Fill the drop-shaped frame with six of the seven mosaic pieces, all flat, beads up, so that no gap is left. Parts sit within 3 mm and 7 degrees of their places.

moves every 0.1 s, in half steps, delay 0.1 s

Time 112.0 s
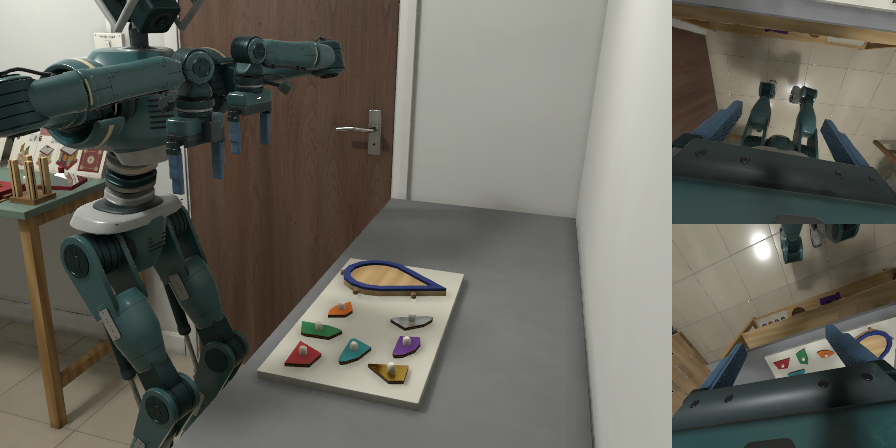C519 R433581537499600500544501590110e373538494 L449580609500600501456500410110e492533670

hold
B502500504
B506499515
B512497531
B518496546
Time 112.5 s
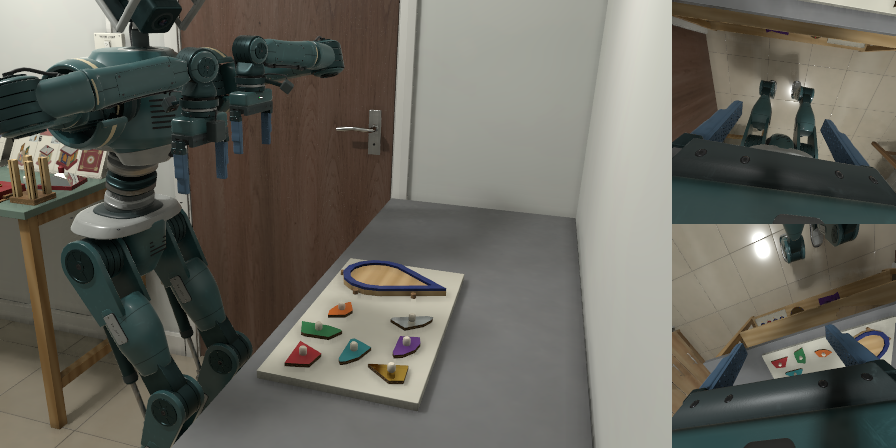C519 R439581538500600500540501592110e381538492 L452580611500600500460500408110e492533673

B522495557
B526495566
B528495571
B528495573
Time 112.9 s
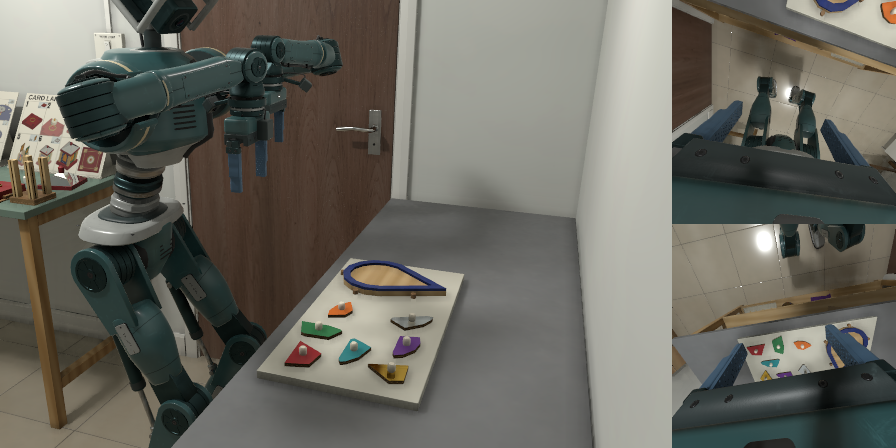C519 R463581545499600500522501597110e415538488 L462580618500600500478500403110e490533687

B527495571
B525495565
B522496556
B518497544
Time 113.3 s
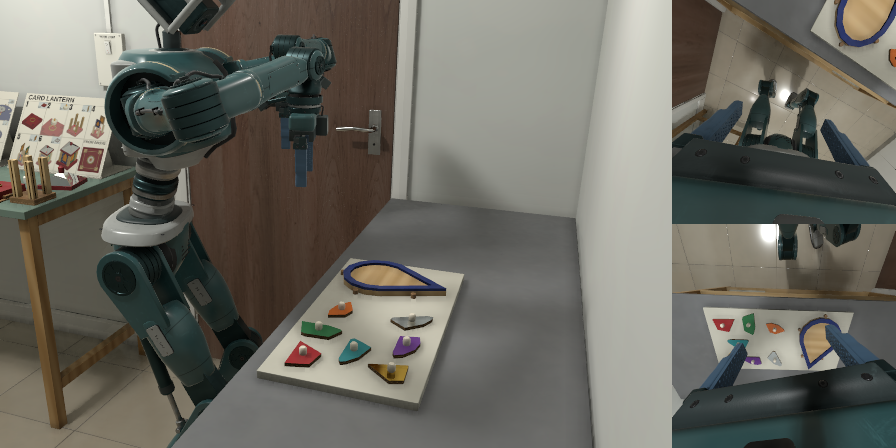C519 R487581556499600499503501600110e450538492 L472580628499600500497500400110e485533701

B512498531
B505499515
hold
hold
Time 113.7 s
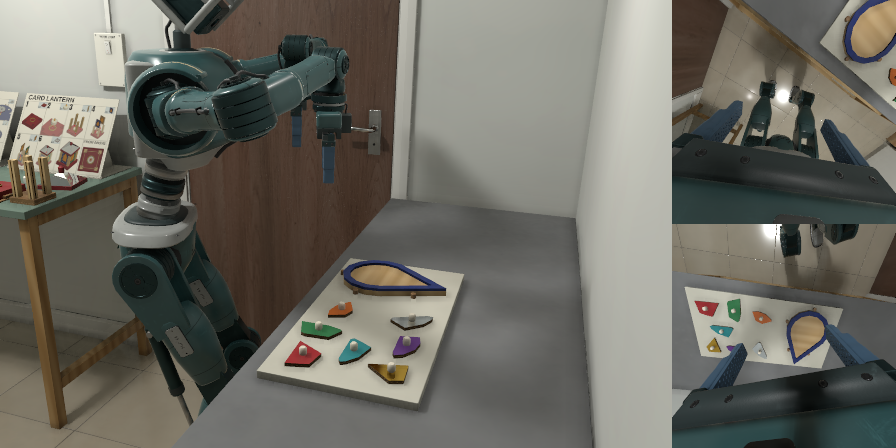C519 R493581561499600499497501600110e461538494 L474580632499600500503500400110e483533706

hold
hold
hold
hold
R498514484500504500460
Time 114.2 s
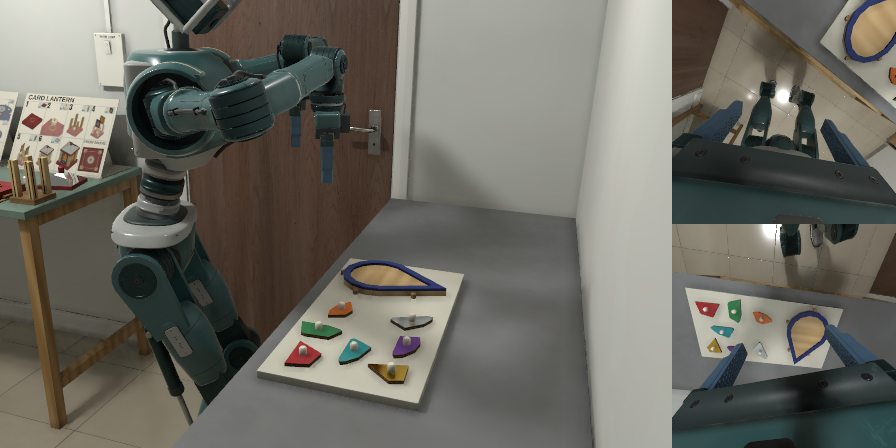C519 R493581561500600499497501600110e460538494 L474580632500600500502500400110e483533705

R495530464500508500460
R490546441500514500460
R488558423500520500460
R487568411500522500460
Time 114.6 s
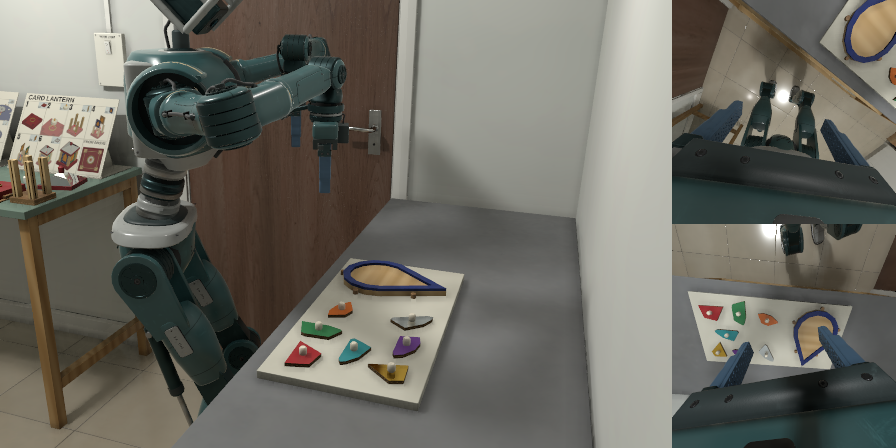C519 R492590549499600500507500600078e450544487 L474580632500600500502500400110e483533705

R486570407500522500460
R485570405498524500460
R485572403498524499464
R485574403498524499500
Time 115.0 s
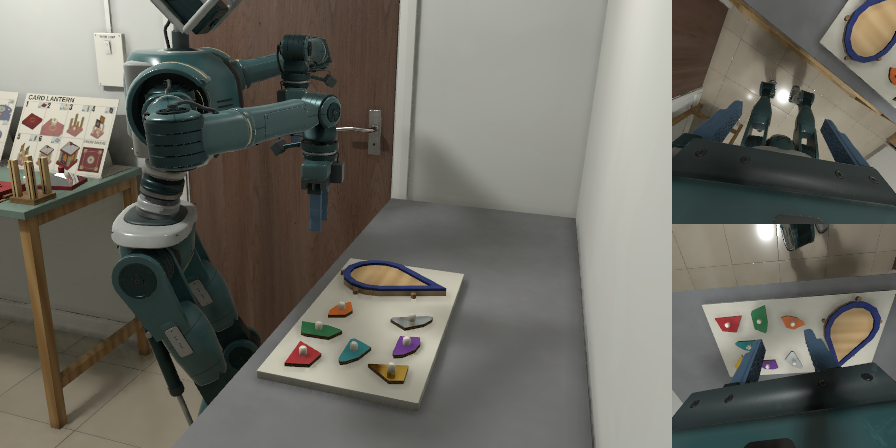C519 R489603531499600500522500597046e430549481 L474580631500600500502500400110e483533705

R485574403500524500500
R487576404500524500500
R487580404498522500500
R487578411498520500500
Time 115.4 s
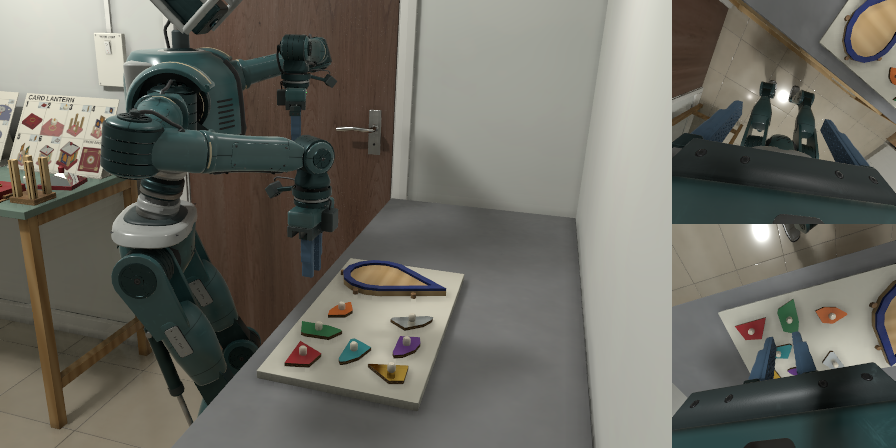C519 R486620511499600500539500592024e419550480 L474580632500600500502500400110e483533705

R489572420500520498500
R492556442500516498500
R493538461500510500500
R498518482
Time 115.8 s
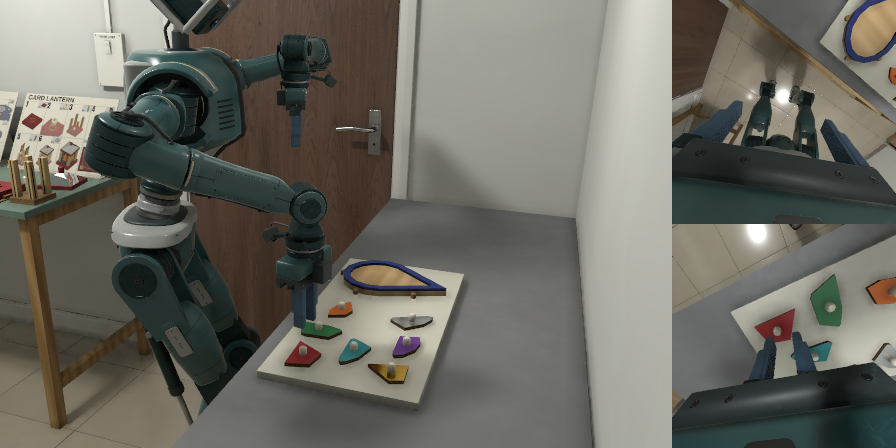C519 R484634496500600500551500586024e417550480 L474580631500600500502500400110e483533705

R499506494
hold
hold
R500512502
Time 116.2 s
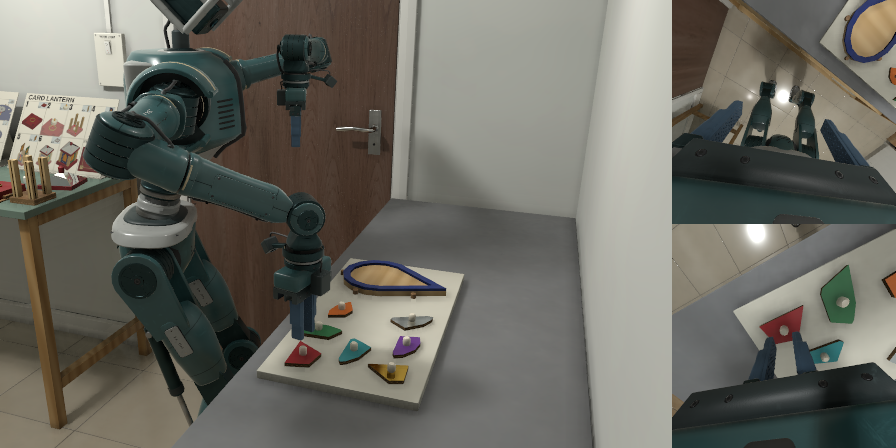C519 R484636494499600500551500586024e417550480 L474580632500600500502500400110e483533705

R500526502
R500534500
R500534500
R500530500
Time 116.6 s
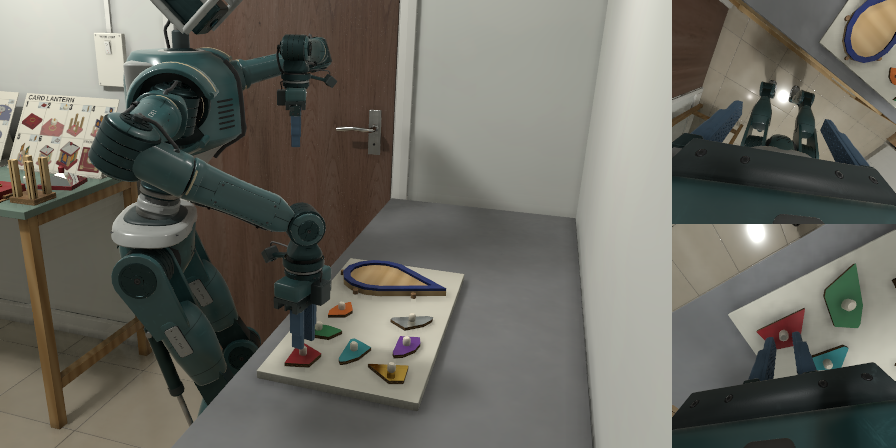C519 R484642494499600500551501586024e419551480 L474580632500600500502500400110e483533705

R500520500
R500510500
hold
hold
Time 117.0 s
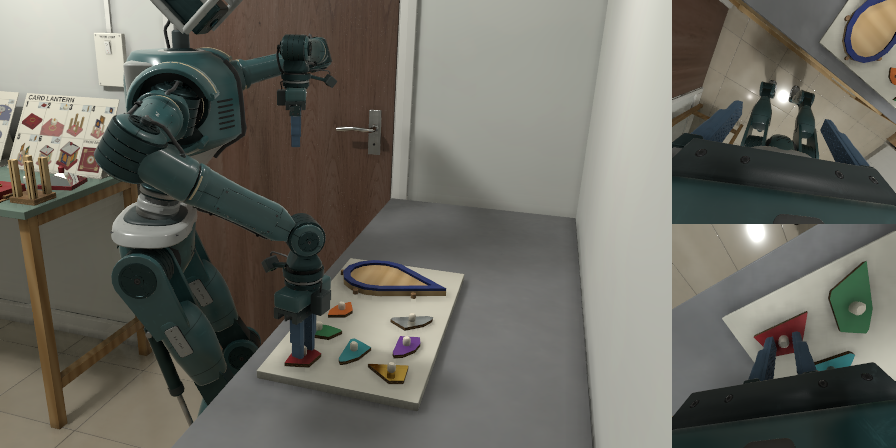C519 R484645494499600500551501586024e421551481 L474580632500600500502500400110e483533705

hold
R500500500500500500476
hold
hold
hold
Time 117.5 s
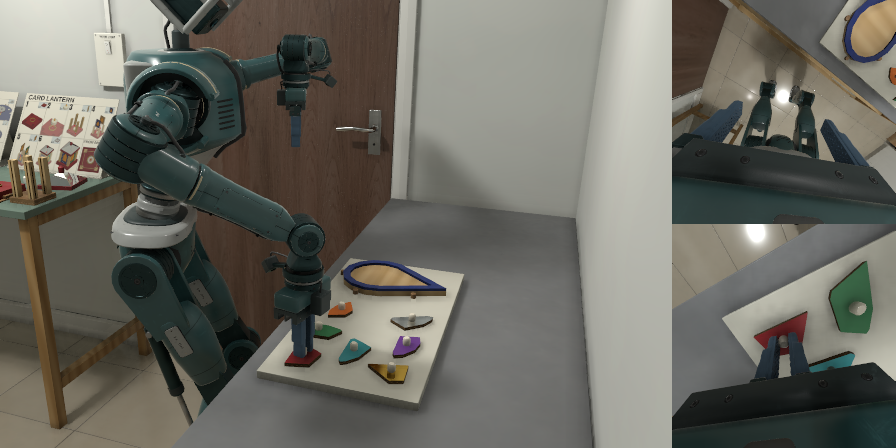C519 R484645494499600500551501586013e421551481 L474580632500600500502500400110e483533705

hold
hold
R500476500
R501454504500502500500
R512446518500514500500
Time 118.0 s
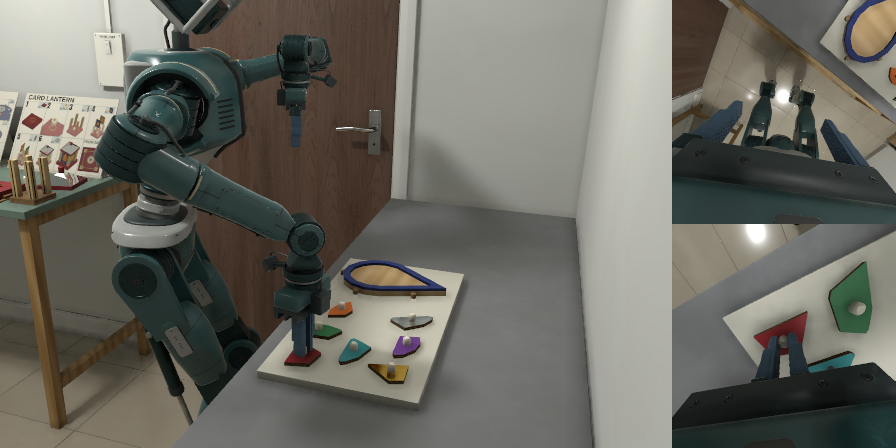C519 R484641494499600500552501586012e419550480 L474580631499600500502500400110e483533705

R526454533500530500500
R544466555500550500500
R557478575500564500500
R566486587500574500500e587508510 Le500500498
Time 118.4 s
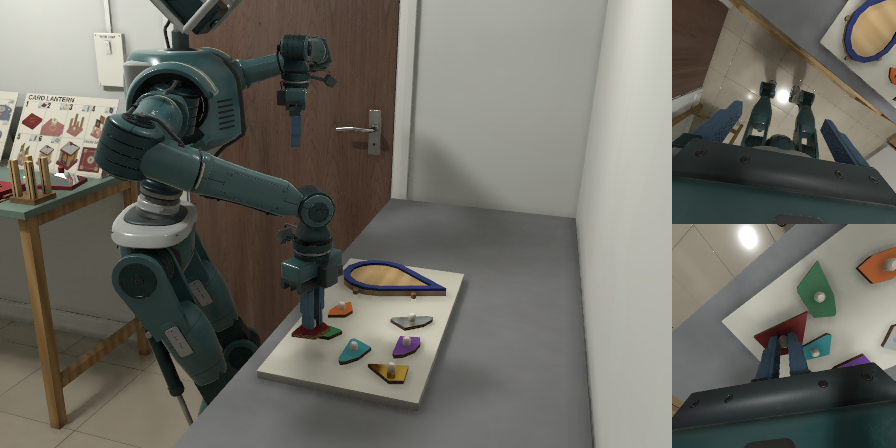C519 R491632503500600500573501569012e426552481 L474580631500600500502500400110e483533705

R571492592502580500500e599504517
R573494591502584500500
R570498594502584500500
R570498594500584500500
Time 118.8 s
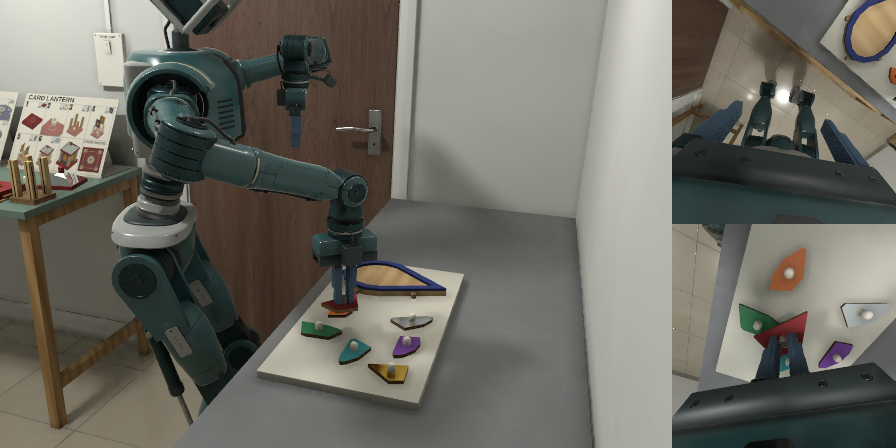C519 R508630525499600500600501509012e447553486 L474580632500600500502500400110e483533705

R572500594500582500500
R572502594500582500500
R572504594500584500500e590504565
R572506594500584500500
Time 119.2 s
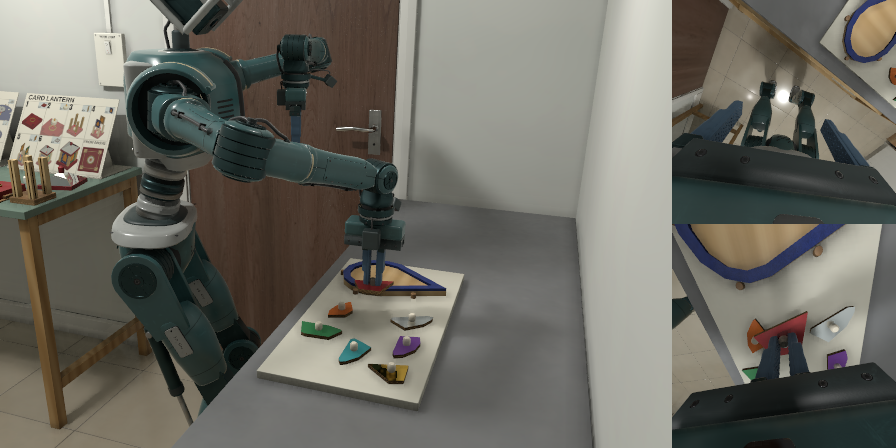C519 R523631545498600500587501451012e468555499 L474580631500600500502500400110e483533705

R571506592500582498500
R566508587500576498500
R559508576500568498500
R545512557502552500500
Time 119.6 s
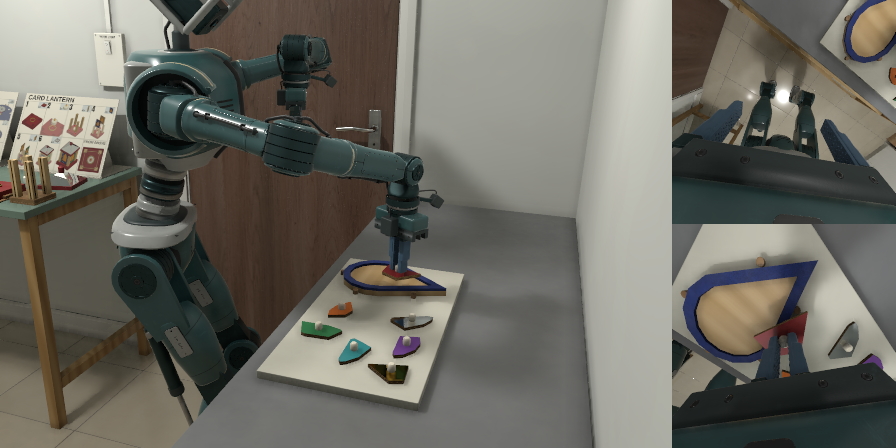C519 R537632564499600499548500412012e483558516 L474580632500600500502500400110e483533705

R529514536502534500500
R514518517500518498500
R503516505
R500512498
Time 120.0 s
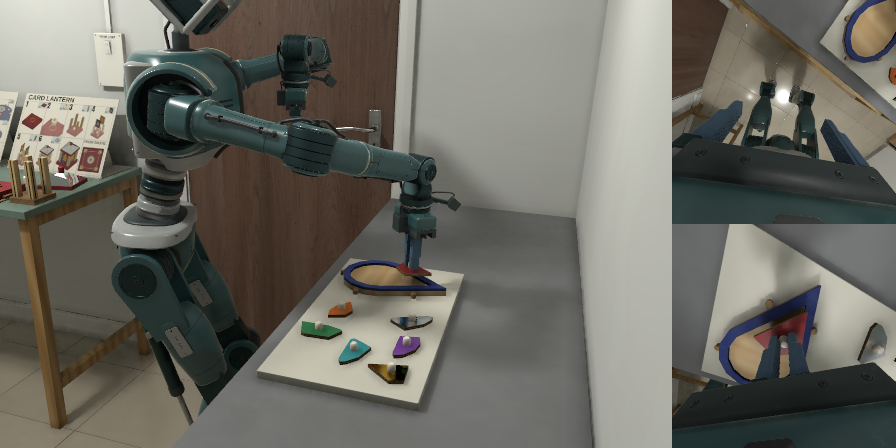C519 R541635569500600500533500406012e486560522 L474580631500600500502500400110e483533705

R500504498
hold
hold
R500506498
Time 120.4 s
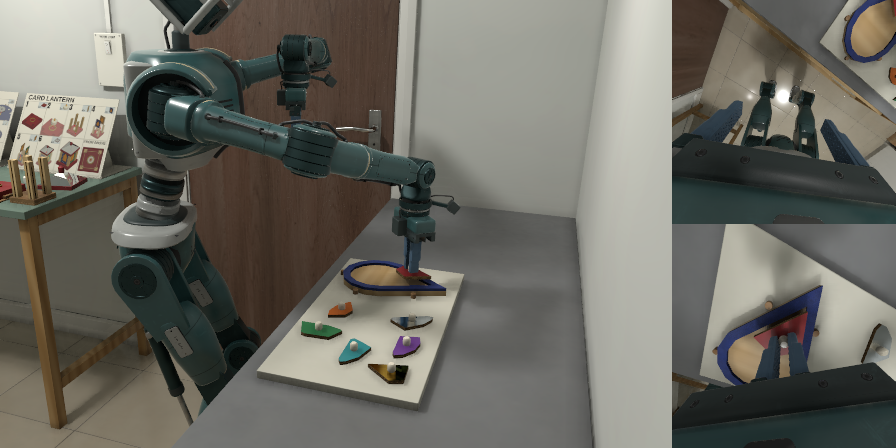C519 R541636569500600500533500406012e486560522 L474580632500600500502500400110e483533705

R501510498
R500510498
R500506500
R500508500
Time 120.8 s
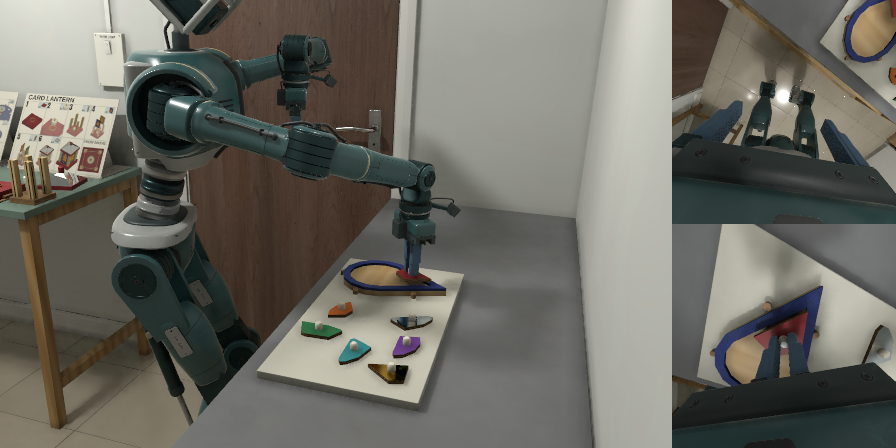C519 R541638568500600499533500406012e486561522 L474580632500600500502500400110e483533705

R500510500
R500512500
R500510500
R502508500
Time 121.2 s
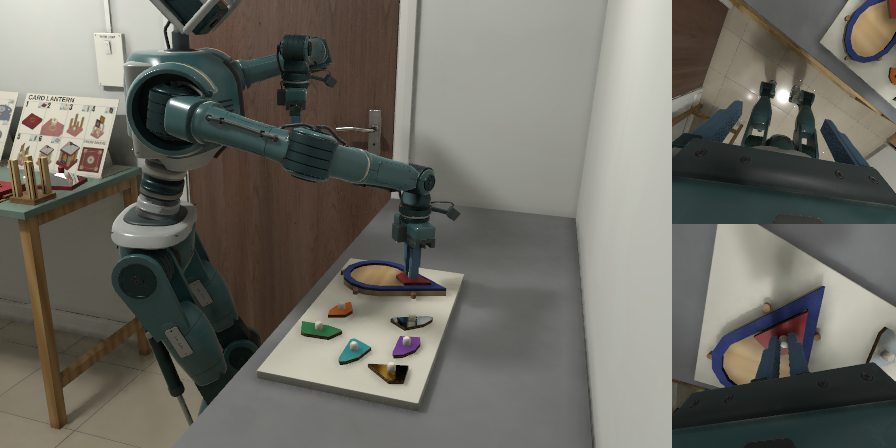C519 R541640568500600499533500406012e486562522 L474580632500600500502500400110e483533705

R504506499
hold
hold
hold
R500500500500500500511
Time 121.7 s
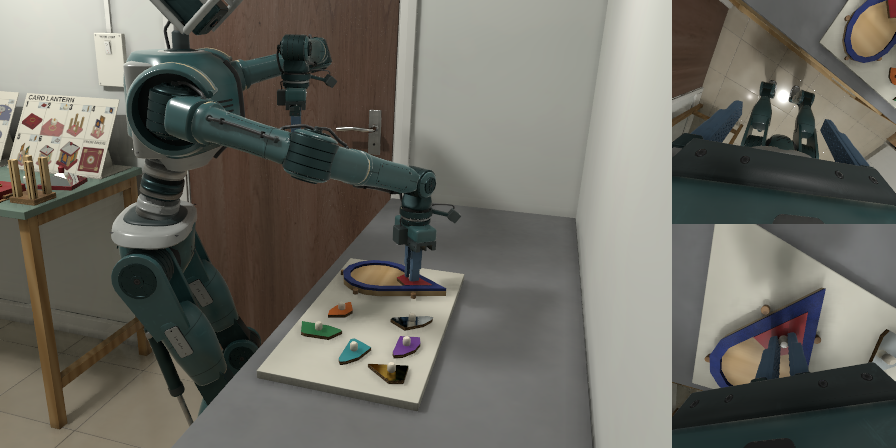C519 R541641568500600499533500406012e486563523 L474580632500600500502500400110e483533705

hold
hold
hold
R500492500
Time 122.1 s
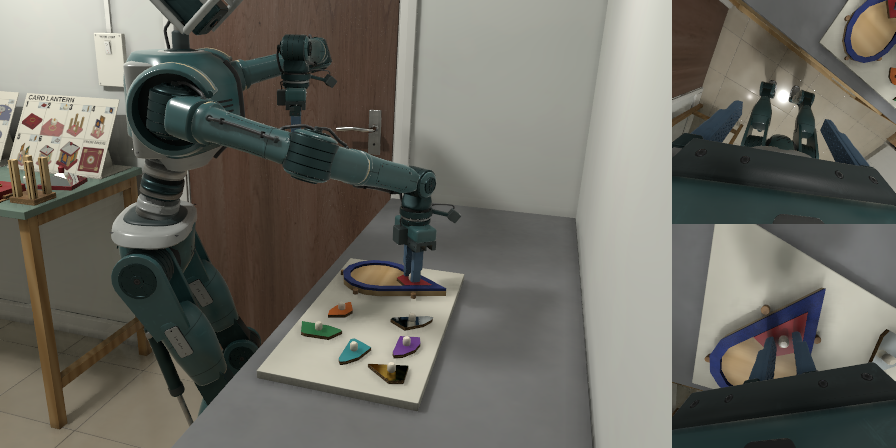C519 R541641568500600500533500406023e486563523 L474580632500600500502500400110e483533705

R500476500
R499468488
R497474470
R493484444500498500500
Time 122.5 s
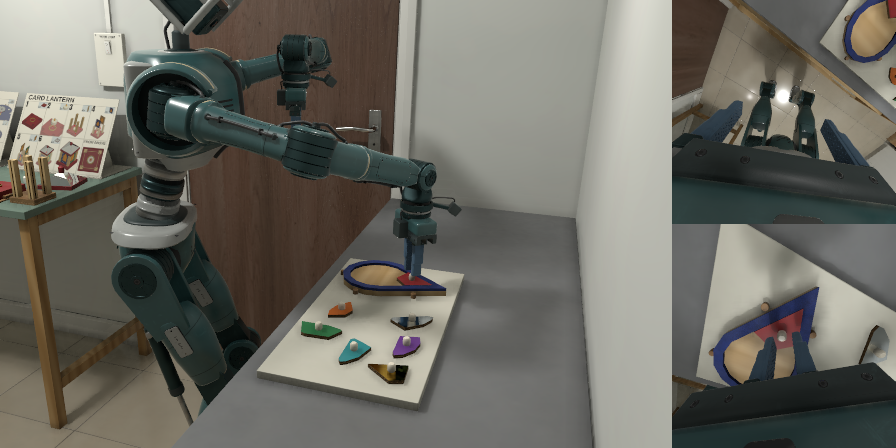C519 R541636565500600499533500406023e485560520 L474580632500600500502500400110e483533705

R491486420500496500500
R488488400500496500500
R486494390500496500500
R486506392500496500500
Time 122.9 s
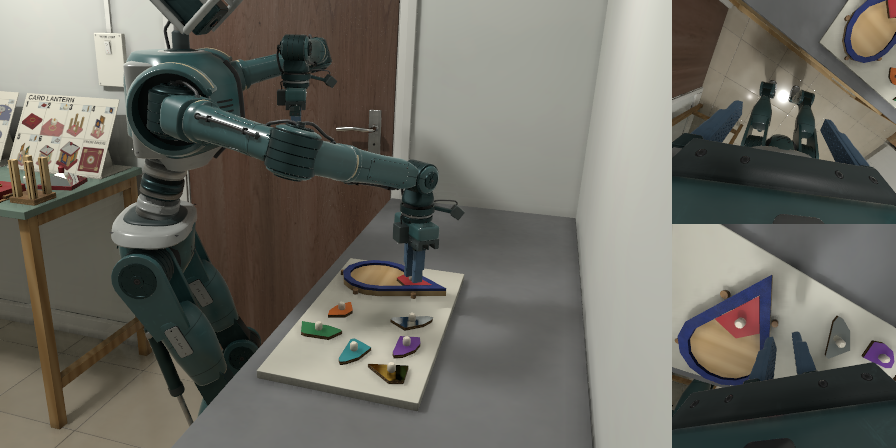C519 R539633546500600500536500407023e477558508 L474580632500600500502500400110e483533705

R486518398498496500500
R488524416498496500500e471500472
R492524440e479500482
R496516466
